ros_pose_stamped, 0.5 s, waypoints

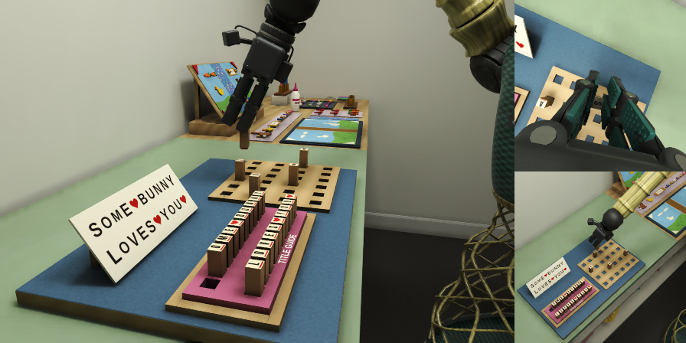R 780 -22 913, 40 -13 -91, -31 -95 0, 15. Camera 866 703 1036, -16 -94 -30, -99 16 1
pose: {position: {x: 0.7800, y: -0.0224, z: 0.9132}, orientation: {x: 0.964, y: -0.151, z: 0.214, w: 0.034}}
gripper: {position: 0.0151}

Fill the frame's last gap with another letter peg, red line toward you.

pose: {position: {x: 0.8083, y: 0.1028, z: 0.9444}, orientation: {x: 0.973, y: 0.080, z: 0.214, w: -0.018}}
gripper: {position: 0.0082}
